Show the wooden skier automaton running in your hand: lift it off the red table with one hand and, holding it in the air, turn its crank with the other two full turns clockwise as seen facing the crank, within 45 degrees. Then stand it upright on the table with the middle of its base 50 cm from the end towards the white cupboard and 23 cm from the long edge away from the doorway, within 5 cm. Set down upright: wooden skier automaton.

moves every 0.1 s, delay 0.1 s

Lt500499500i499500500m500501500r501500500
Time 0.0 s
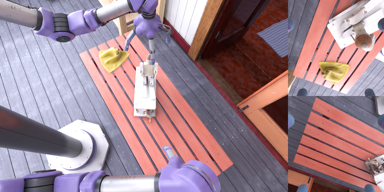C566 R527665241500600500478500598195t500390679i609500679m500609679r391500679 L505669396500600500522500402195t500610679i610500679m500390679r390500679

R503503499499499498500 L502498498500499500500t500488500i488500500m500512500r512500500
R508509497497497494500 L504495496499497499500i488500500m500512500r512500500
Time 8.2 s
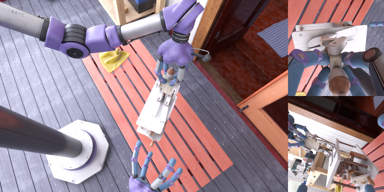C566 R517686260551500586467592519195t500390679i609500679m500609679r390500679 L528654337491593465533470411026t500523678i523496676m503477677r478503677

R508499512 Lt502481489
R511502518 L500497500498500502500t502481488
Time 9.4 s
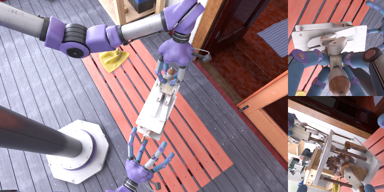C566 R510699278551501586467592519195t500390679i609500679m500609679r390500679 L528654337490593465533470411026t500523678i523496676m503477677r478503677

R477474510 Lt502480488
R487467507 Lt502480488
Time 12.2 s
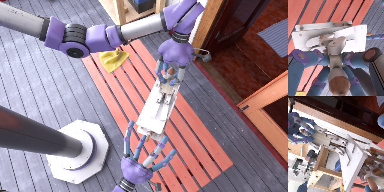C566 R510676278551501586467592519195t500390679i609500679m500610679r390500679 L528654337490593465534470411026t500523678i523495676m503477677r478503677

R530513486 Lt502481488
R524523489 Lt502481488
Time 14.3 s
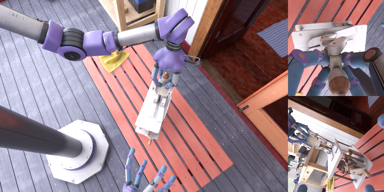C566 R510695253550505586468594513195t500390679i609500679m500610679r390500679 L524670341490594467540473413026t500523678i523495676m503477677r478503677

L498526502499499501500t502481488
L499516501t502481488
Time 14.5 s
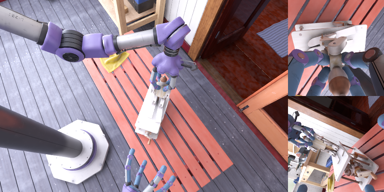C566 R510695252550505586468594513195t500390679i609500679m500610679r390500679 L523679341490594467542474413026t500523678i523495676m503477677r478503677

R500500500 L499508500t502481488
Lt502481488
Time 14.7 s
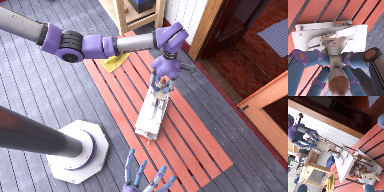C566 R510695252550505586468594513195t500390679i609500679m500610679r390500679 L523683342490594468542475413026t500523678i523495676m503477677r478503677

L500498500t502481488
Lt502481488
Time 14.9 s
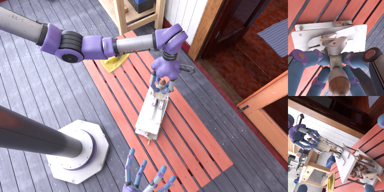C566 R510695252550505586468594513195t500390679i609500679m500610679r390500679 L523684342491594468542475413026t500523678i523495676m503477677r478503677

Lt502481488
L499501500500500500500t502485491i485509492m492516491r516492490
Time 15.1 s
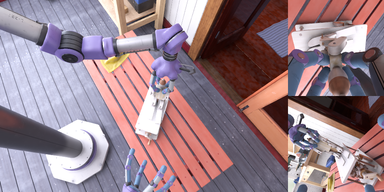C566 R510695252550505586468594513195t500390679i609500679m500610679r390500679 L523684341491594468542475413026t500523678i523495676m503477677r478503677

L499500500t501495498i495504498m496505498r505496498
L499499501t500501500i501500500m500499500r499500500
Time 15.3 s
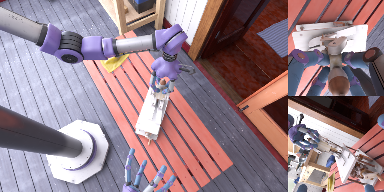C566 R510695252550505586468594513195t500390679i609500679m500610679r390500679 L523684341491595469542475413026t500523678i523495676m503477677r478504677

L500498502t500503500i503500500m500497500r496499500
L500496502t500505499i505500500m500495500r495499500
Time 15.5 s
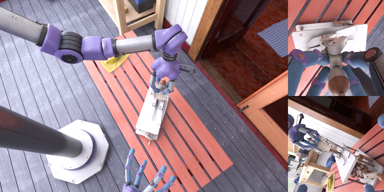C566 R510695252550505586468594513195t500390679i609500679m500610679r390500679 L523684341491595469542475413029t500525679i524495677m504476677r477504678

L499493502t500518499i519503501m498480501r481497500
L500488502500500499500t500530500i532504502m497469502r465496500
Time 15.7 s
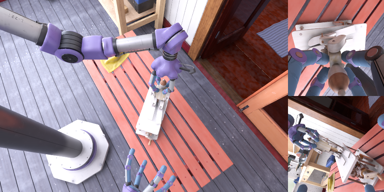C566 R510695252550505586468594513195t500390679i609500679m500610679r390500679 L523683342491594468542475413035t500528678i527495676m504473677r473503677

L500481502500499498500t500533501i536504502m497465502r463497501
L501473503500499498500i524502501r475499501
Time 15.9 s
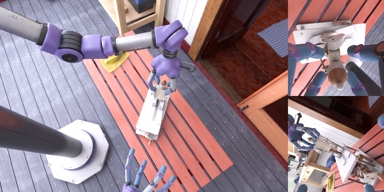C566 R510695252550505586468594513195t500390679i609500679m500610679r390500679 L523680342492594468542474413075t500549678i547498678m501454679r453501678

L501465504500499498500i512501500
L501458504500499497500i504501500r497500500
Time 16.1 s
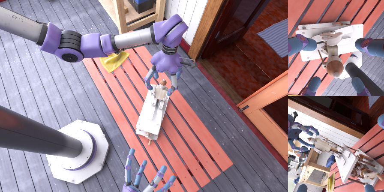C566 R510695252550505586468594513195t500390679i609500679m500610679r390500679 L523673343494595468542474413105t500563679i562499679m500438679r437500679

L500456504500499496500t500501500
L500457503500499496500
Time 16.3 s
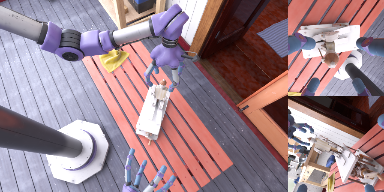C566 R510695252550505586468594513195t500390679i609500679m500610679r390500679 L523664344497595468542472414108t500564679i564500679m500436679r435500679

L500463501500499497500
L501470500499499498500
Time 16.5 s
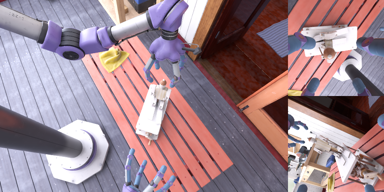C566 R510695252550505586468594513195t500390679i609500679m500610679r390500679 L523655344501595468542471414109t500564679i564500679m500436679r435500679

L501481500499499499500
L500489500500500499500
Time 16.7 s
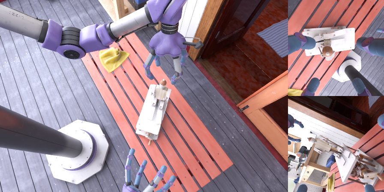C566 R510695252550505586468594513195t500390679i609500679m500610679r390500679 L524649344503595468542470415109t500564679i564500679m500436679r435500679

L499495500
hold
